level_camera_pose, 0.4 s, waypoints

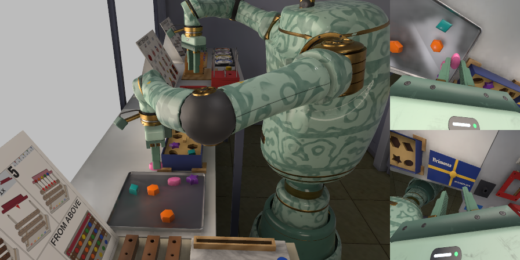R -9 295 1155, 0 100 0, -47 0 88, 36. L -111 440 719, -1 100 1, -18 -1 98, 21. Base. Camera 1367, -1 43 90, 100 1 0
R498574539500600500453500588036 L472610430499600501482499598021 B500500500

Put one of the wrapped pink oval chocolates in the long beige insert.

L475603434500600500520500598020
